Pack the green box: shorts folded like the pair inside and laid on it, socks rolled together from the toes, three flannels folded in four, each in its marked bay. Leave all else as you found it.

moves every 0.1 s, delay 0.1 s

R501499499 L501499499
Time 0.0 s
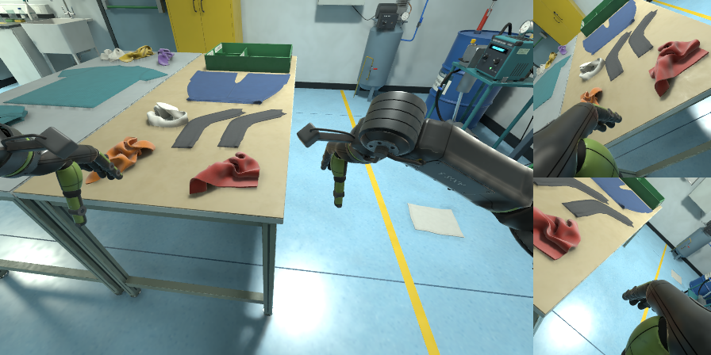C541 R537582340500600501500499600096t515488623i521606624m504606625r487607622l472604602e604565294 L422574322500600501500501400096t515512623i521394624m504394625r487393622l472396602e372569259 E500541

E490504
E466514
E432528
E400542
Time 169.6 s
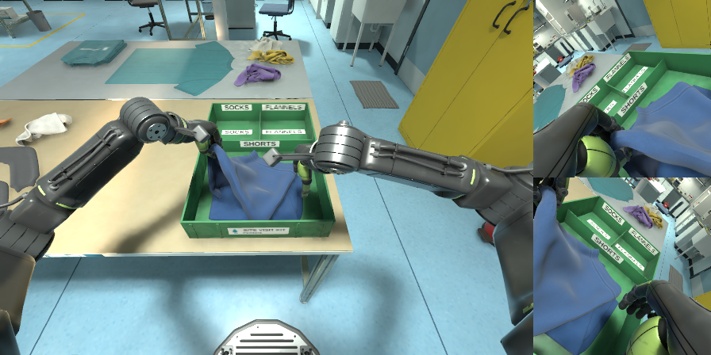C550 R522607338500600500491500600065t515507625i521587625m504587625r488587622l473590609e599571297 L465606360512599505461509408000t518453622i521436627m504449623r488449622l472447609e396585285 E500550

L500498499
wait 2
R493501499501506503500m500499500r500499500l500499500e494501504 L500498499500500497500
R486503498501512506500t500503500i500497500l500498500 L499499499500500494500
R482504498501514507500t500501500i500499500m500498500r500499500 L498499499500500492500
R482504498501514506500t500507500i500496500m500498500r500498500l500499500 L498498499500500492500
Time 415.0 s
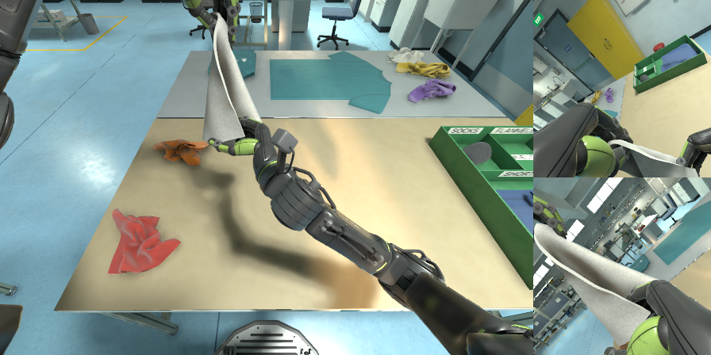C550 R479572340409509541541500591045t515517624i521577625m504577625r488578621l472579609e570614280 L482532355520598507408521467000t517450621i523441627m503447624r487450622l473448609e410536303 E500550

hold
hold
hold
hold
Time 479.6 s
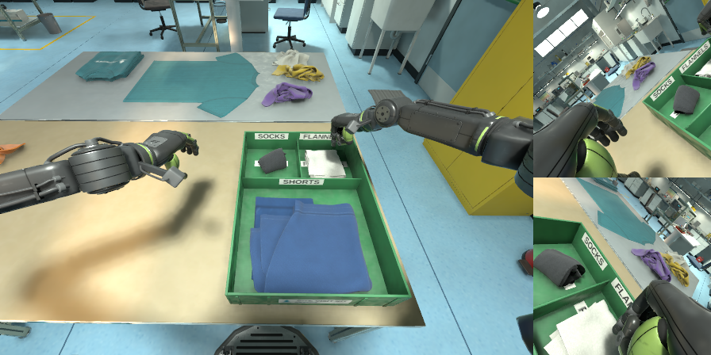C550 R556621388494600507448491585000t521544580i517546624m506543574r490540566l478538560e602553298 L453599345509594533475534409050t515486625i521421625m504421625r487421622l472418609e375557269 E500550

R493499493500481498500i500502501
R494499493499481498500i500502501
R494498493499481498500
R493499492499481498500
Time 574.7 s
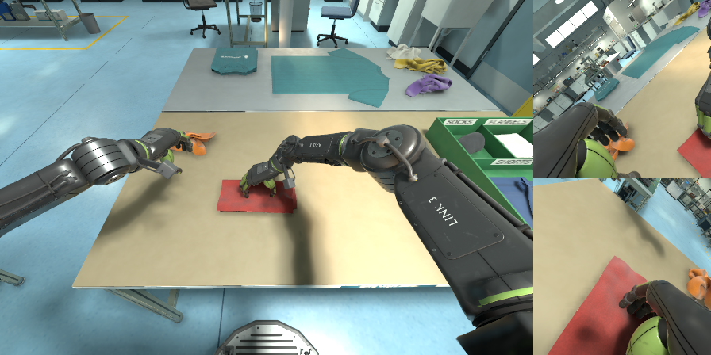C550 R494654361500600500400500503068t515505624i521588626m504588625r487589622l472590609e554564312 L446604354509594533475534409049t515485625i521421625m504420626r487420621l473418609e377573266 E500550

Rt502533495i499484499m500490499r500495500l500496500
Rt502522496i500486499m500490499r500493500l500494500
Rt501508499i500490499m500490500r500489500l500490500
Rt500499501i500494499m500493500r500489500
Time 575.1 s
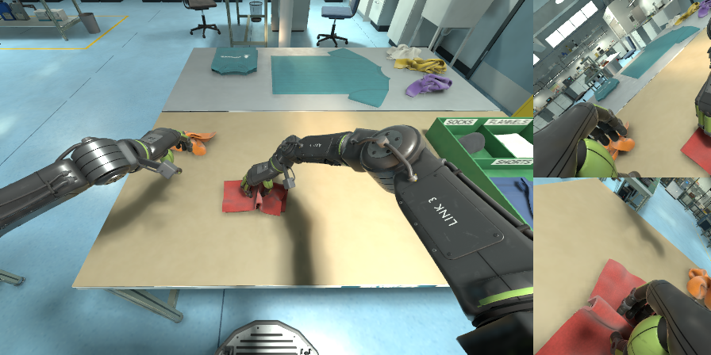C550 R494654361500600500400500503027t516535621i520576625m504579624r487582622l472584610e554564312 L446604354509594533475534409049t515485625i521421625m504420626r487420621l473418609e377573266 E500550

Rt499493502i500498500m500498501r500495500
Rt499485503i500505501m500504501r500503500l500503500
Rt499480503i501509501m500507501r500508500l500507500
Rt499482502m500508501
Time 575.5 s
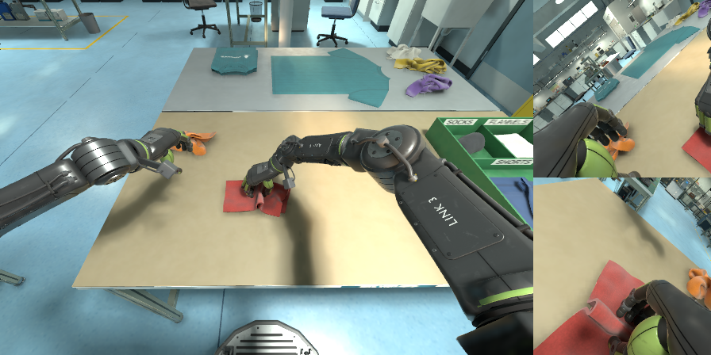C550 R494654361500600500400500503032t516527624i520573625m504575625r487576622l472578610e554564312 L446604354509594533475534409049t515485625i521421625m504420626r487420621l473418609e377573266 E500550

Rt499485500i501508500m500506501
Rt500489500
Rt500492499m500503500
Rt500499500m500501500r500496500l500496500
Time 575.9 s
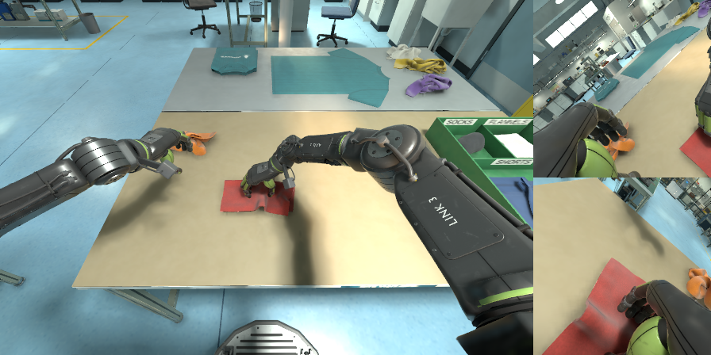C550 R494654361500600500400500503056t515510624i521581625m504581625r487581622l472583610e554564312 L446604354509594533475534409049t515485625i521421625m504420626r487420621l473418609e377573266 E500550

Rt501516499i499494500m500497500r500495500l500495500
Rt502531495i499486498m500492499
Rt503541489i499479497m500489498
Rt503532489i500481496m500488498r500495500l500495500
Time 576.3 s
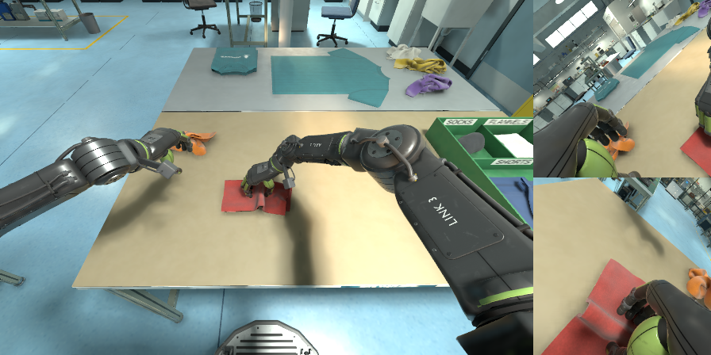C550 R494654361500600500400500503029t516530622i521573624m504576624r487576622l472578610e554564312 L446604354509594533475534409049t515485625i521421625m504420626r487420621l473418609e377573266 E500550

Rt501513496i500488498m500491499r500492500l500492500
Rt500503500i500492499r500492500l500492500
Rt499497502i500496499m500498500r500496500l500497500
Rt499488504i500502500m500502501r500501500l500502500
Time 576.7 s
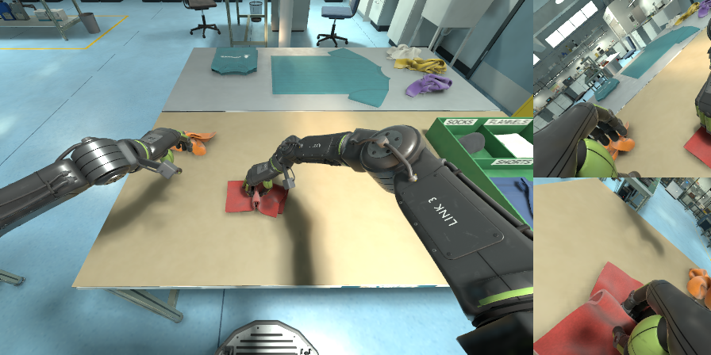C550 R494654361500600500400500503009t517543619i521566624m504568624r487569622l472571610e554564312 L446604354509594533475534409049t515485625i521421625m504420626r487420621l473418609e377573266 E500550

Rt498481505i500506501m500504502r500504500l500504500
Rt498482504i500507502m500505502r500504500
Rt499485502i501506501
Rt500490501i501505501m500503501
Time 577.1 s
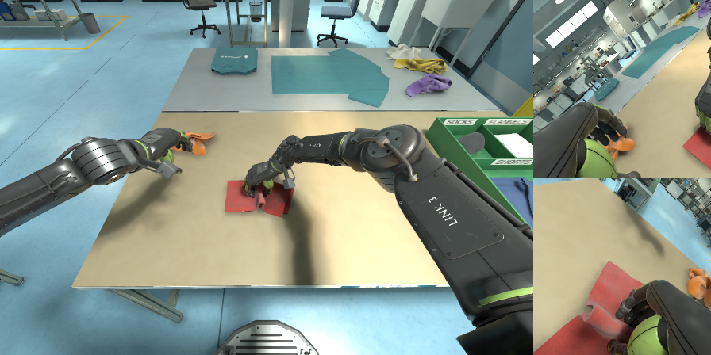C550 R494654361500600500400500503031t515525624i521570625m504571625r487572622l472573610e554564312 L446604354509594533475534409049t515485625i521421625m504420626r487420621l473418609e377573266 E500550

Rt500493501m500503501
Rt500499500i500502500m500501500r500496500l501497500
Rt501515497i500494499m500497499r500494500l501495500
Rt503530492i499487497m500492498
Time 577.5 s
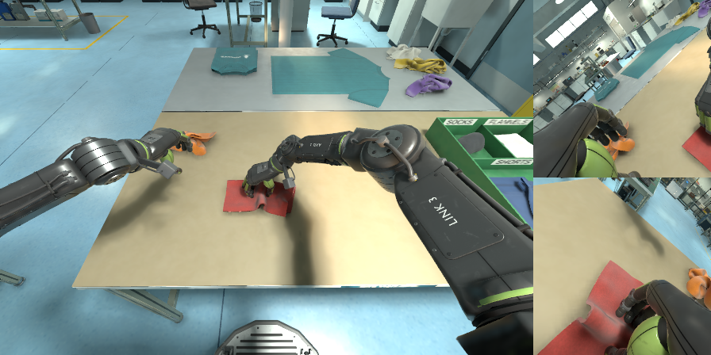C550 R494654361500600500400500503038t515519625i521572625m504572625r487570622l472572610e554564312 L446604354509594533475534409049t515485625i521421625m504420626r487420621l473418609e377573266 E500550

Rt504539486i499481495m500489497
Ri499484495m500491497r500498500l500498500
Rt502519491i500486495m500492498r500496500l500496500
Rt502518492i500485496l500496500
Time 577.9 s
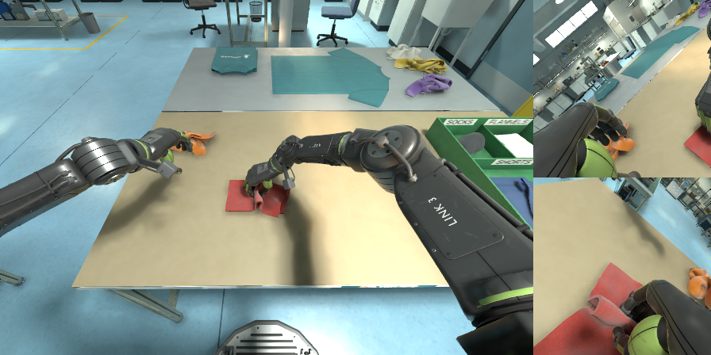C550 R494654361500600500400500503007t516542619i521564624m504565623r487566622l473568610e554564312 L446604354509594533475534409049t515485625i521421625m504420626r487420621l473418609e377573266 E500550

Rt502520491i500484495m501491498r500496500l500496499
Rt502521490i499483495m501491498r500496500l500497499
Rt502522489i499482494m500490497l500497500
Rt502523489i499481494m500490497r500496499l500497500
Rt503524488i499481493m500490496
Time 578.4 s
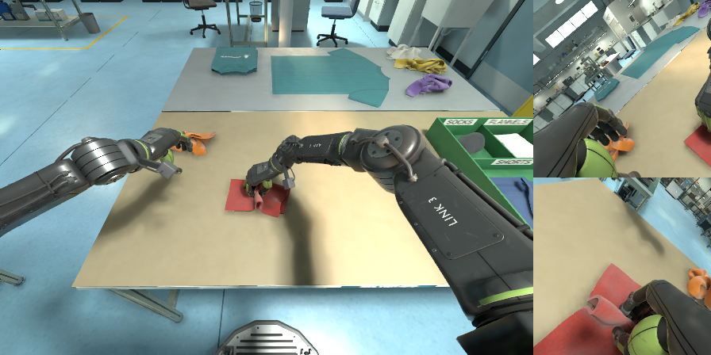C550 R494654361500600500400500503005t517543620i521563625m504563624r487562622l473563609e554564312 L446604354509594533475534409049t515485625i521421625m504420626r487420621l473418609e377573266 E500550

Ri499480493m501489497r501496499l500498500
Rt503525487m501489496l500498500
hold
Ri500479492m500489495r500497500l500498500
Rt503526486
hold
Rm501489496
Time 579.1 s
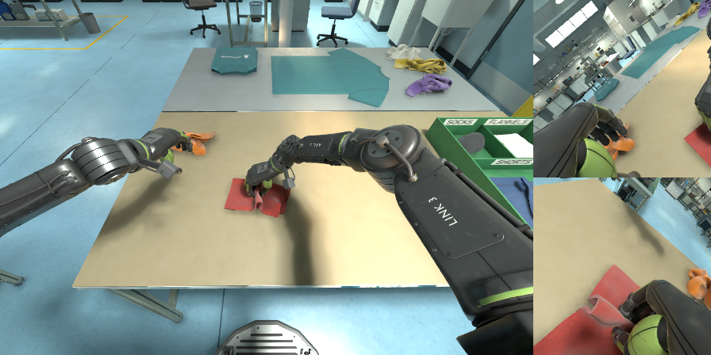C550 R494654361500600500400500503004t517542621i521562625m504562625r487558622l473558609e554564312 L446604354509594533475534409049t515485625i521421625m504420626r487420621l473418609e377573266 E500550

hold
Rt502527486r500498499
Rl500499500
Ri498479492
Rm500488495r500498500
hold
Rt502528485i498478491
Rr500498499
hold
Rl500499500
Rr501498500
hold
R502498497t501524488i496481493m501490496
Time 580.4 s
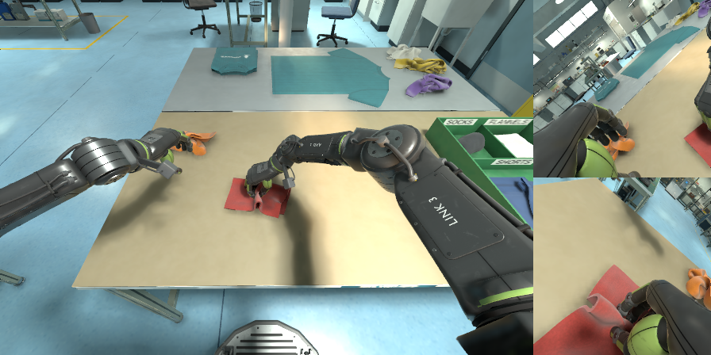C550 R494654361500600501400500503004t519542622i524561626m504560625r487556622l472556609e554564312 L446604354509594533475534409049t515485625i521421625m504420626r487420621l473418609e377573266 E500550

R502491497t500521491i496483494
R502485498t500519492i497484494m500491497e508494501
R502482499t500518492i498484494e510494501
R502481498t500517493r500498499l500499500e508493502 L501499499
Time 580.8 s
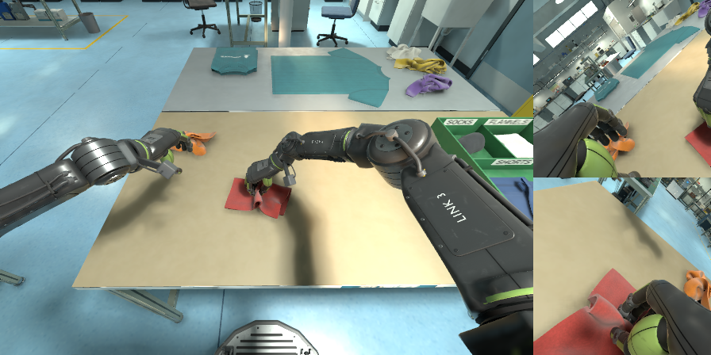C550 R494650360500600500400500503004t518541622i522562626m504560626r488555622l472556609e556562312 L446604353509594533475534409049t515485625i521421625m504420626r487420621l473418609e377574266 E500550

R500481498i498485495e507493501
R500478499t500516493i499485495m501492497e509492500
R501475498e508489501
R501471499499500501500t500516494m501493497e508487500
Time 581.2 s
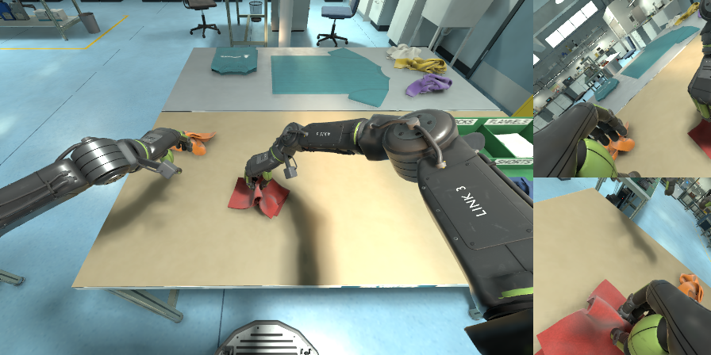C550 R494642360500600500400500503005t517541623i521561626m504559626r488554622l472555609e561558312 L446604354509594533475534409049t515485625i521421625m504420626r487420621l473418609e377573266 E500550

R501471499e507488500
R501472499e507487500
R501471499r500499500e504485500
R501470498e504483499
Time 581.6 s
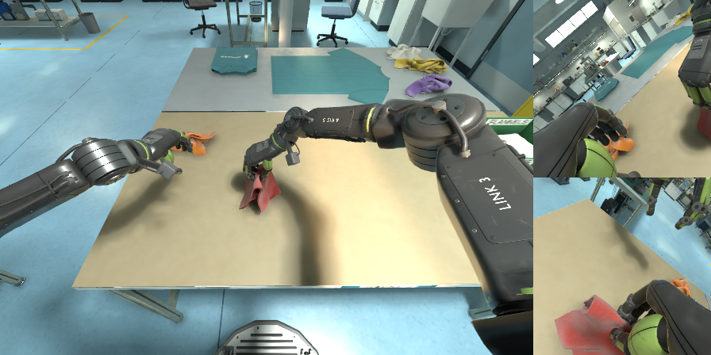C550 R494630360500600500400500503005t517540623i521561626m504559626r488554622l472555609e565551312 L446604354509594533475534409049t515485625i521421625m504420626r487420621l473418609e377573265 E500550

R501470499e502482499
R501472499e502484498
R501471499e502485498
R501478499
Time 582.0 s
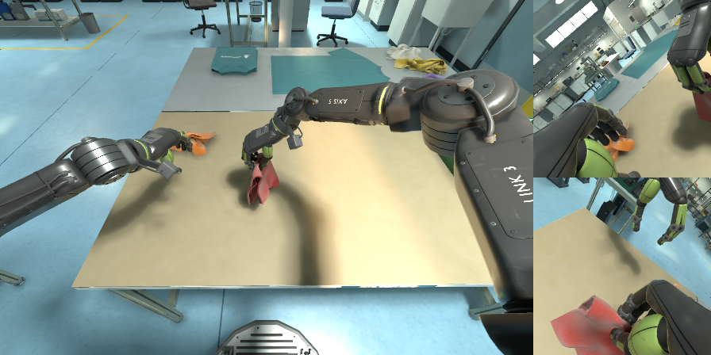C550 R494618360500600500400500503005t517540623i521561626m504559626r488553622l472555609e567543312 L446604354509594533475534409049t515485625i521421625m504420626r487420621l473418609e377573266 E500550

R501488499
hold
hold
hold
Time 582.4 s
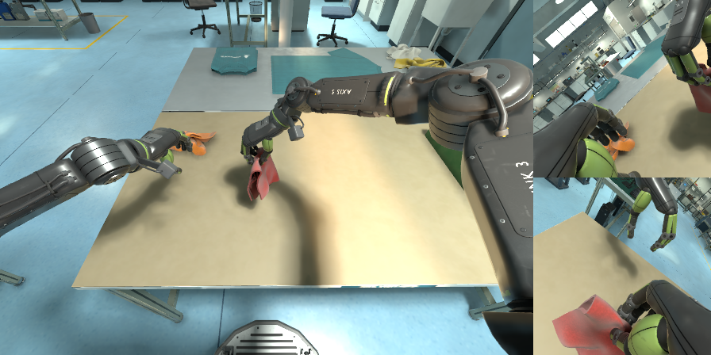C550 R494613360500600500400500503005t517540623i521561626m504559626r488553622l472555609e567539311 L446604354509594533475534409049t515485625i521421625m504420626r487420621l473418609e377573266 E500550

hold
hold
R502499498
hold
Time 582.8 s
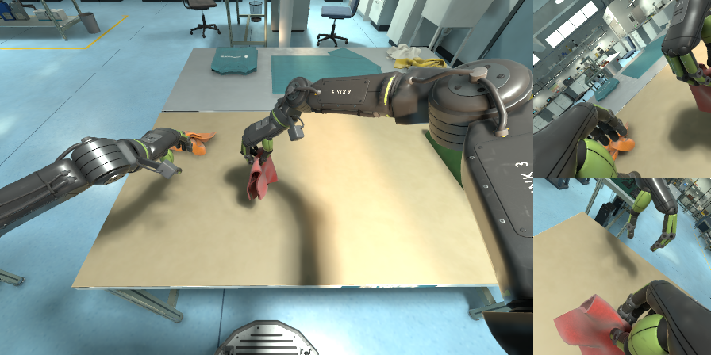C550 R494613360500600500400500503005t517540623i521561626m504559626r488553622l472555609e567539311 L446604354509594533475534409049t515485625i521421625m504420626r487420621l473418609e377573266 E500550

hold
hold
hold
hold
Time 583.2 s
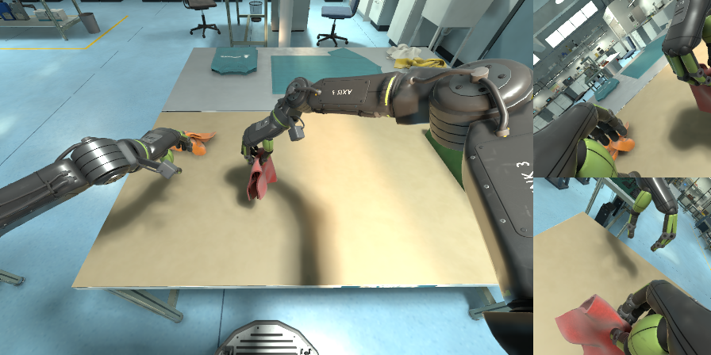C550 R495613360500600500400500503005t517540623i521561626m504559626r488553622l472555609e567539311 L446604354509594533475534409049t515485625i521421625m504420626r487420621l473418609e377573266 E500550

hold
hold
hold
hold
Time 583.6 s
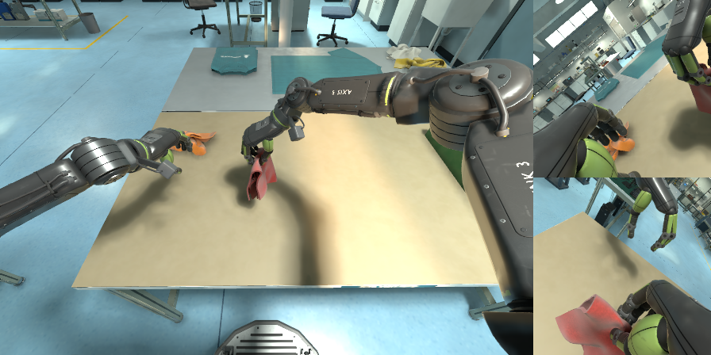C550 R495613360500600500400500503005t517540623i521561626m504559626r488553622l472555609e567539311 L446604354509594533475534409049t515485625i521421625m504420626r487420621l473418609e377573266 E500550

hold
hold
hold
hold
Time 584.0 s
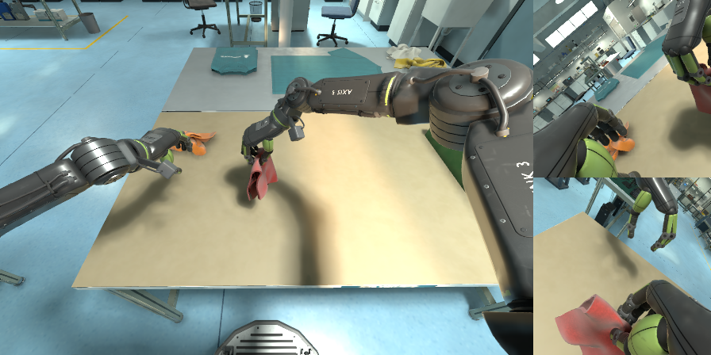C550 R495613360500600500400500503005t517540623i521561626m504559626r488553622l472555609e567539311 L446604354509594533475534409049t515485625i521421625m504420626r487420621l473418609e377573266 E500550

hold
hold
hold
R512498499501506502500
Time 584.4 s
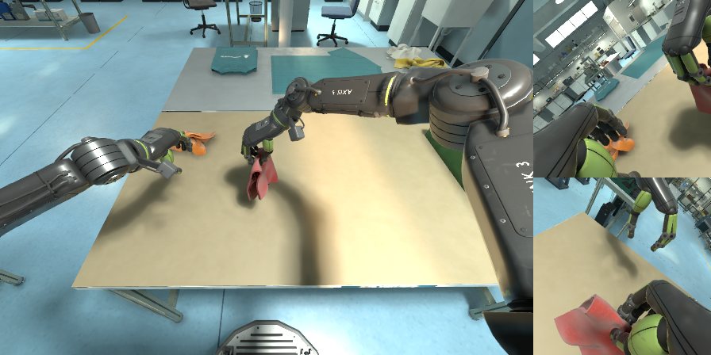C550 R495613360500600500400500503005t517540623i521561626m504559626r488553622l472555609e567539311 L446604354509594533475534409049t515485625i521421625m504420626r487420621l473418609e377573266 E500550

R522498498502512504500
R527497497503515505500
R526497497502515505500
R526497497502514504500
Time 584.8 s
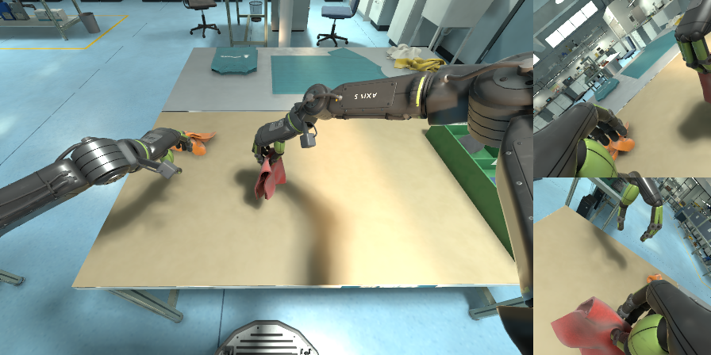C550 R502613360495600503402495517005t516540623i521561626m504559626r488553622l472555609e577536308 L446604354509594533475534409049t515485625i521421625m504420626r487420621l473418609e377573266 E500550

R525497497502514504500
R524497497502514505500l500499500
R525498497502514505500
R526498497502515505500
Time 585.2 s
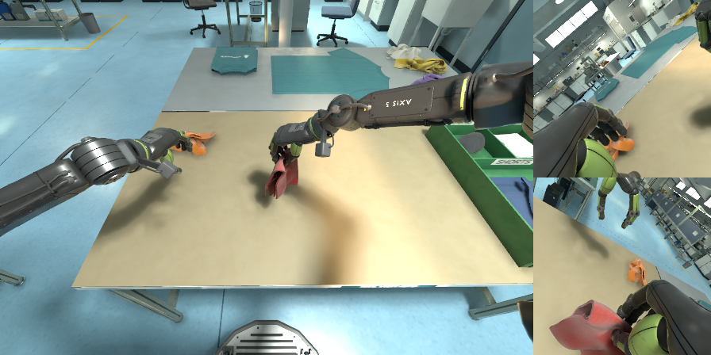C550 R512612359489599507408488537004t515540623i521560626m504559626r487553622l472555609e588531303 L446604354509594533475534409049t515485625i521421625m504420626r487420621l473418609e377573266 E500550

R526497498502515504500m500492497
R525497497502514504500
R524497497502514504500
R525498497502514505500r500498500
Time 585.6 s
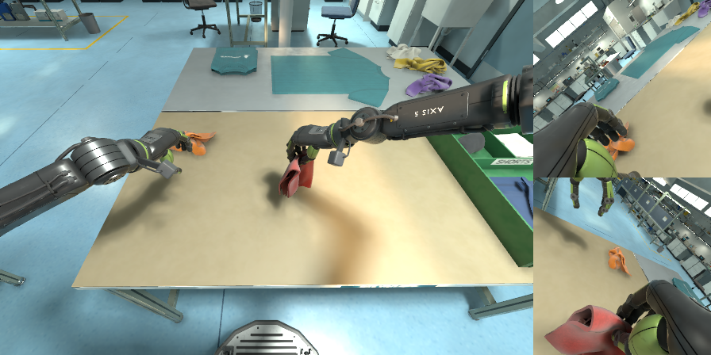C550 R523611359484598514421479557004t514540623i521560626m503560626r487553622l472554609e595526298 L446604354509594533475534409049t515485625i521421625m504420626r487420621l473418609e376573266 E500550

R523497498502514505500
R516496499501511503500e508496493
R509496499500508500500e505498496
R505496499499506499500e502498498
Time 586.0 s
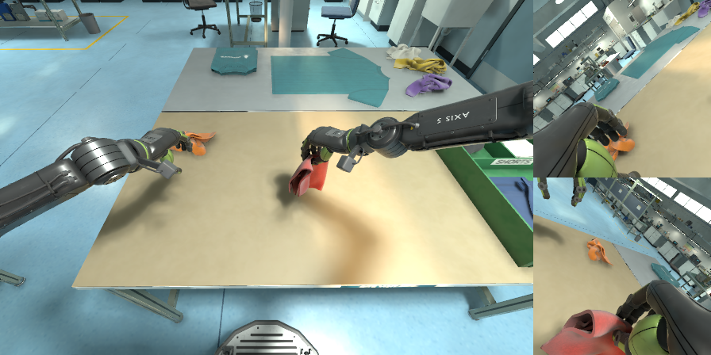C550 R531611359481596518433474569004t513540623i521560626m503560626r487553622l472554609e600523293 L446604354509594533475534409049t515485625i521421625m504420626r487420621l473418609e376573266 E500550

R505496498499506499500e500497498
R506494499499508499500e500495497
R509493499498511499500e499493497
R510491499498514499500e500491496
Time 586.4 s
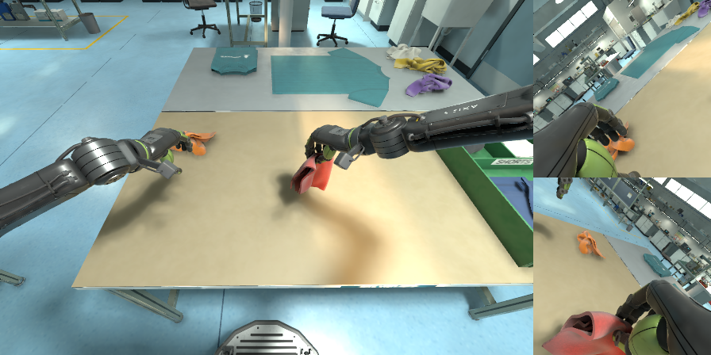C550 R534609359485597519442476578004t513540623i521559626m503560626r487553622l472554609e601522292 L446604354509594533475534409049t515485625i521421625m504420626r487420621l473418609e377573266 E500550

R511491499498515499500e499491496
R511491498498515499500e498491496
R512491499498515499500i499488496e498491497
R511490499498515499500e499494497
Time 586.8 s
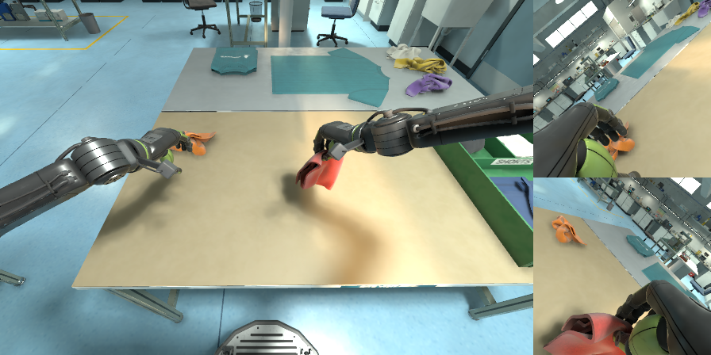C550 R539605359490598518460479589004t512540623i521559625m503559626r487553622l472554609e601518290 L446604354509594533475534409049t515485625i521421625m504420626r487420621l473418609e376573266 E500550

R511490499498515499500e501497497
R512491499497515498500t505517493e502499498
R511490499498515499500t505518493e502500499
R511491499498515499500e503502499
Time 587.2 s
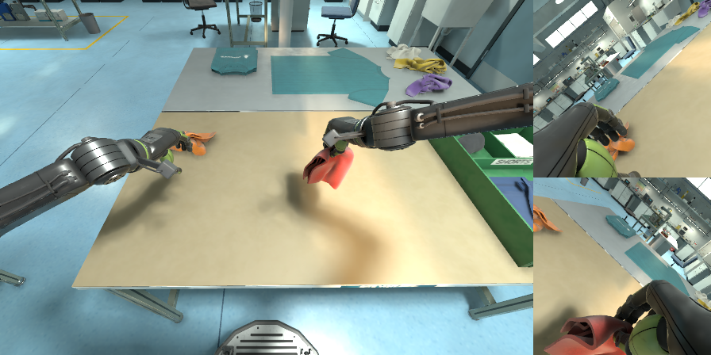C550 R543602359495598517478482596004t512540623i521558626m503559626r487553623l472554609e602517288 L446604354509594533475534409049t515485625i521421625m504420626r487420621l473418609e376573266 E500550

R511491499498515499500e503504500
R510492499498512499500i499489496m501492496l500499500e502504500
R505495499499507499500e500502501
hold
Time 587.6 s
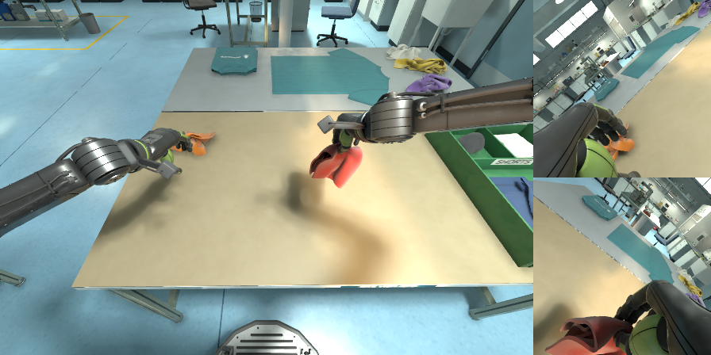C550 R548599359500599514499486599003t511540623i521557625m504559626r487553623l472553609e604518287 L446604354509594533475534409049t515485625i521421625m504420626r487420621l473418609e376573266 E500550

R500499499
hold
hold
hold
hold
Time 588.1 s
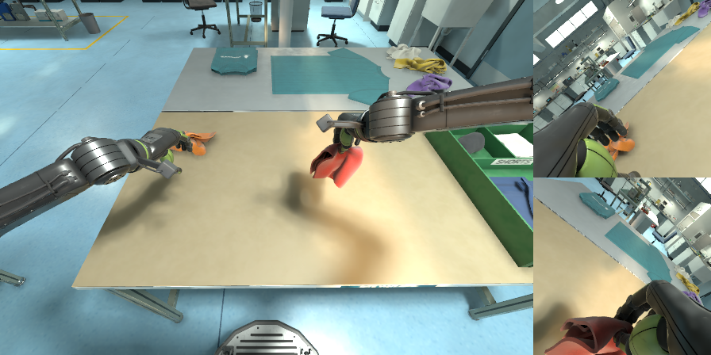C550 R548599359500599514500486599003t511540623i521557625m504559626r487553623l472553609e604518288 L446604354509594533475534409049t515485625i521421625m504420626r487420621l473418609e376573266 E500550

hold
B500496500
B500491500
B501485500
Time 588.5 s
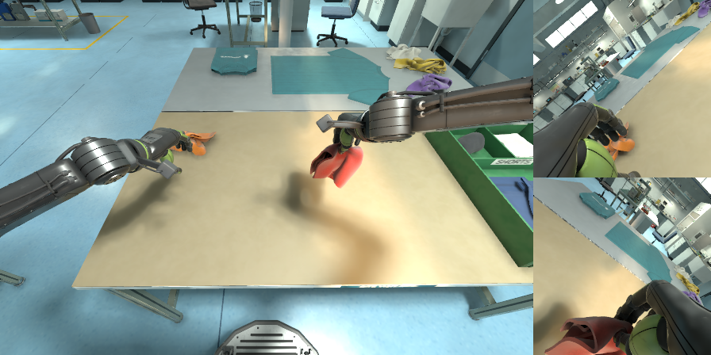C550 R548598359501599514500486599003t511540623i521557625m504559626r487553623l472553609e604518288 L446604354509594533475534409049t515485625i521421625m504420626r487420621l473418609e377573266 E500550

B501479500
B501473499
B501468499
B501463500
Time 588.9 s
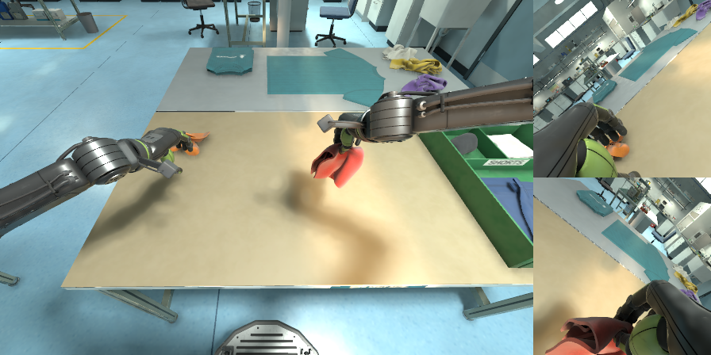C550 R549599359501599514500486599003t511540623i521557625m504559626r487553623l472553609e607518287 L446604354509594533475534409049t515485625i521421625m504420626r487420621l473418609e379574266 E500550

B501458500
B501454500
B501450499
B502445499
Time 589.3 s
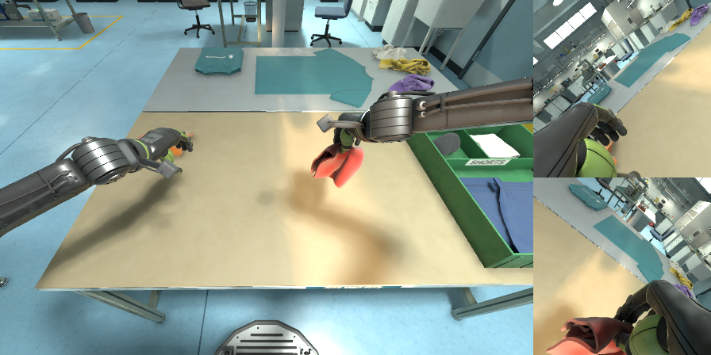C550 R548598359501599514500486599003t511540623i521557625m504559626r487553623l472553609e607518288 L446604354509594533475534409049t515485625i521421625m504420626r487420621l473418609e380573266 E500550

B502442499
B502439500
B502437500
B502434499
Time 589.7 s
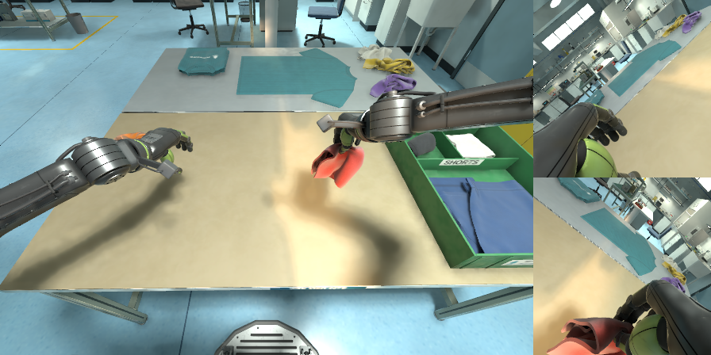C550 R548599359501599514500486599003t511540623i521557625m504559626r487553623l472553609e607518288 L446604354509594533475534409049t515485625i521421625m504420626r487420621l473418609e380573266 E500550

B502433499
B502431499
B502430499
B502430499
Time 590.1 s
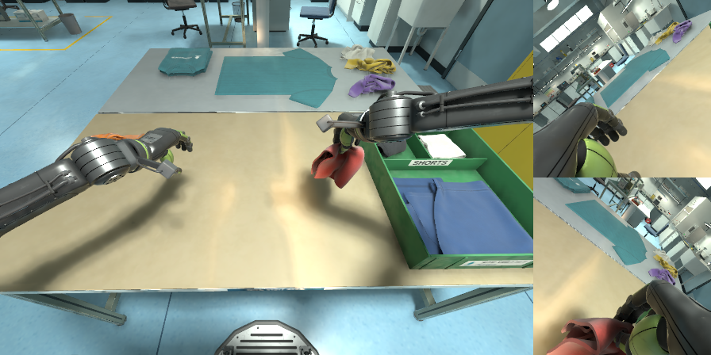C550 R548598359501599514500486599003t511540623i521557625m504559626r487553623l472553609e604518288 L446604354509594533475534409049t515485625i521421625m504420626r487420621l473418609e377573266 E500550

B502431500
B502432500
B501433499
B501435499
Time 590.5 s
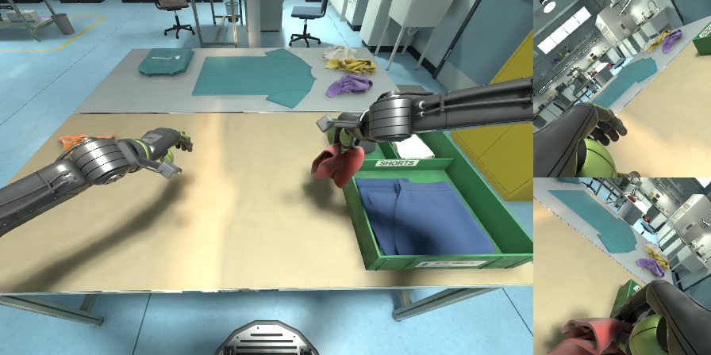C550 R548599359500599514500486599003t511540623i521557625m504559626r487553623l472553609e603518288 L446604354509594533475534409049t515485625i521421625m504420626r487420621l473418609e376573266 E500550

B502437499
B502440499
B502443499
B502446500
